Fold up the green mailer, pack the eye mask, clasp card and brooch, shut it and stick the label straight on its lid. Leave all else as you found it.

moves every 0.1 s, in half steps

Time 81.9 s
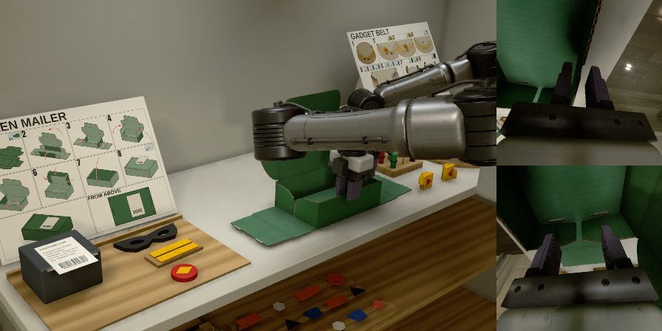C522 R574651610499600501435499576058e652579620 L562649576500600500565500424026e515589511

L434434462500444500500
L410460448499434498500
L399482445499432498500
L401498444500432500500e458492414
Re496506498 L398506443500432500500e464494412
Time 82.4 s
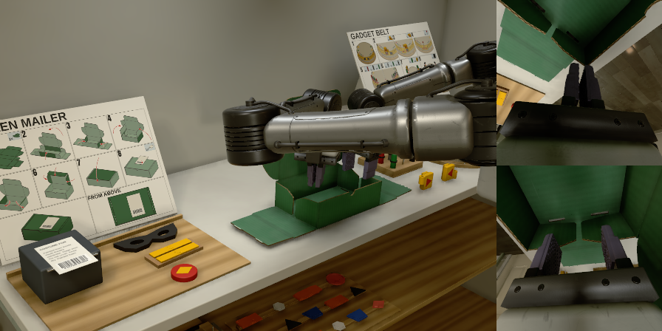C522 R574651611499600501435499576058e652579620 L538639564500600500596500474001e503583490

L398518446500432500500e472500419
L398530450500432500500
L404546461500434500500
L406560468499434498500
L411570473498432501500
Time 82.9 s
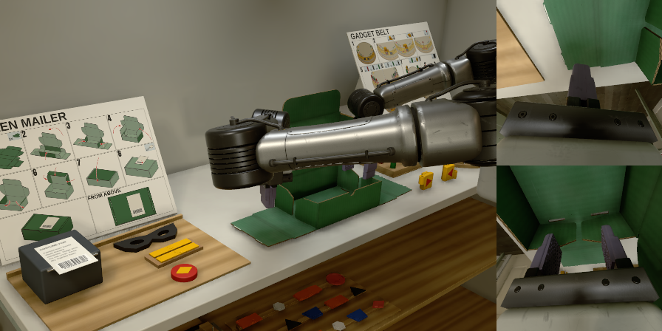C522 R574651611499600501435499576059e652578620 L511648552501600500593499537000e498587472

L420570477498436501500
L453546486500462500500
L485516495
L500502500501500502500
hold
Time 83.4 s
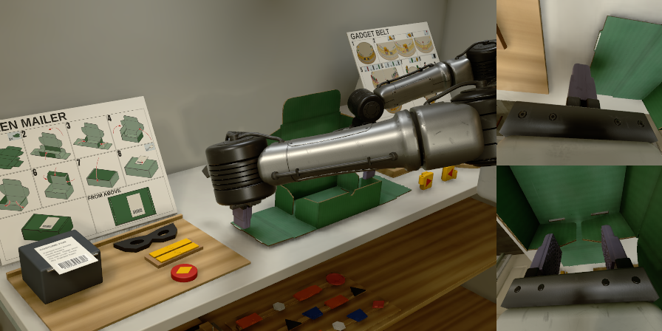C522 R574651611499600501435499576058e652578620 L499658549500600500577500563000e499591470

L503506498
L503524501
L503542505e507512517
L505542504
L503530501
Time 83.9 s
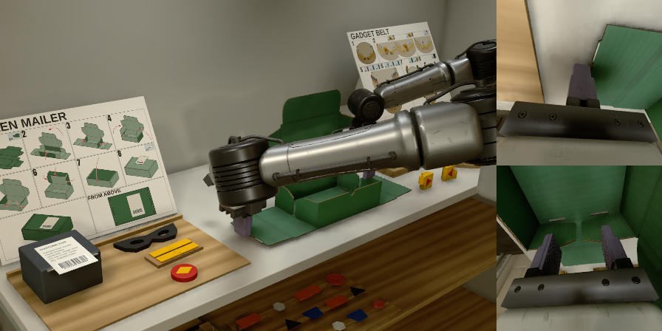C522 R574651611499600501435499576059e651578620 L499664550500600500578500563000e500593472

L501516497
L504506500
L509502504
L513500506
L511494503
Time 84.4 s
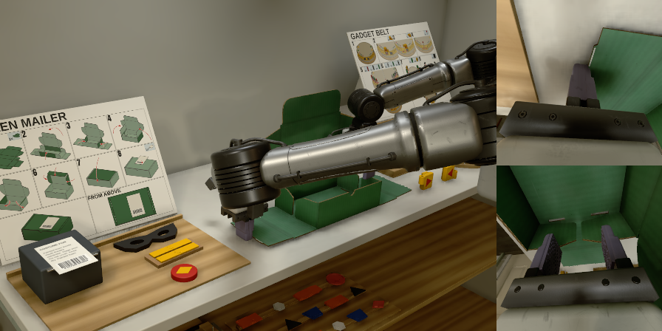C522 R574651611499600501435499576058e651578620 L500667551500600500578500563000e501595474

L508486502
L509480504
L512474505
L513468506
L517466509
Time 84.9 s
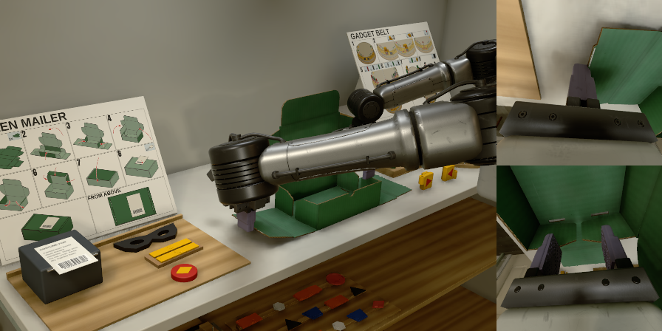C522 R574651610499600501435499576058e651578620 L501660552499600500577501563000e500592473

L521468513
L525472516
L530480520
L531490522501502497540
L530502520502502499540
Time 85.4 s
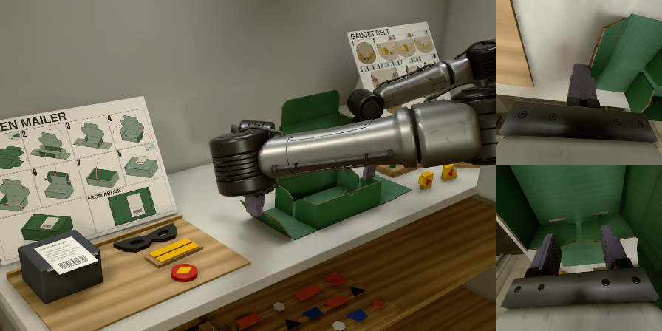C522 R574651610499600501435499576058e651578620 L506653556500600500578500563000e500590477

L529506518502502499540
L535490521501500495540
L540468526504500491540e501486518
L538464527512502484540
L538474527520502475540
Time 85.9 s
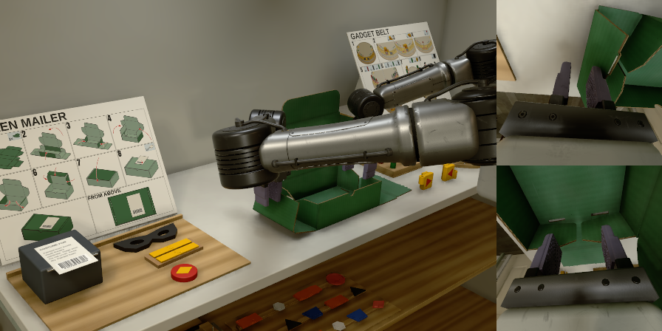C522 R574651611499600501435499576058e652578620 L514649562504600503578495563025e501589481

L533492522524500470532
L529508518524500470500
L529522518524500470500
L532528521523500471500
L537522525518500476500
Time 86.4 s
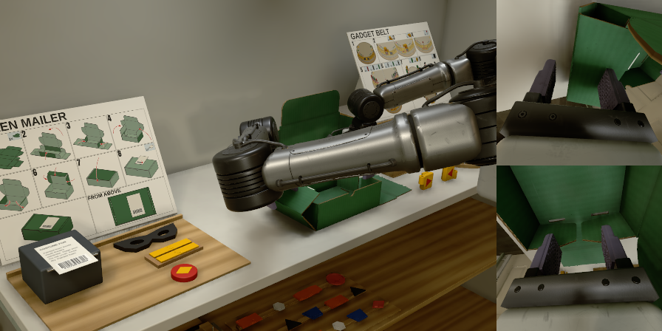C522 R574651611499600501435499576058e651578620 L523650569533591527570458557061e502597476

L542512529513500483495
L542504529502500496500
L541498527492500509490
L534498524483500519500e508478555
L527502519482502524488e510474559
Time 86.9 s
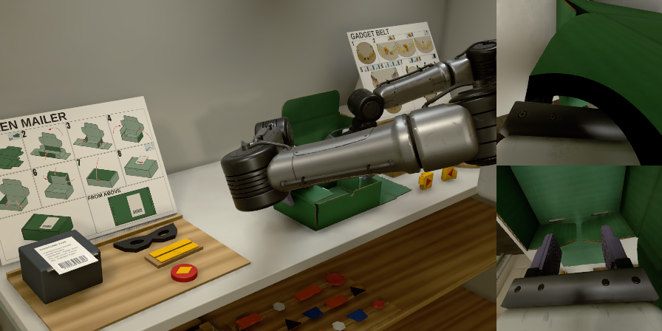C522 R574651611499600501435499576058e651578620 L532650577535589528569455556058e505599485

L514514508478500526500e514480552
L504522500476500527500e515484547
L502528496479500528500e516488544
L500526496480500525491
L496522493481500523500
